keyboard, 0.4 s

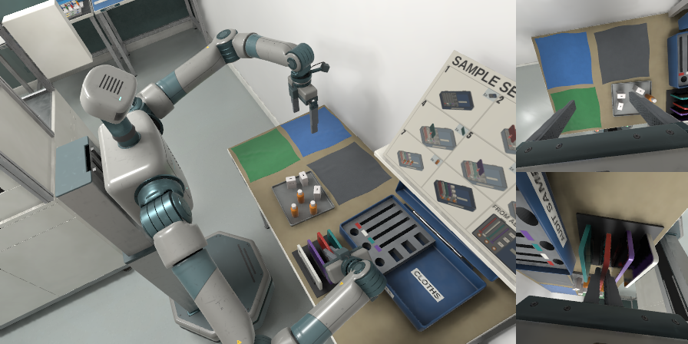R 61 1000 441, -28 73 62, -92 0 -40, 9. L 33 809 893, 0 100 0, 40 0 -91, 128. Base. Camera 1078, -14 77 63, 98 18 0

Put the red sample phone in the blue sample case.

R> d2 r59 w1 e1 x9
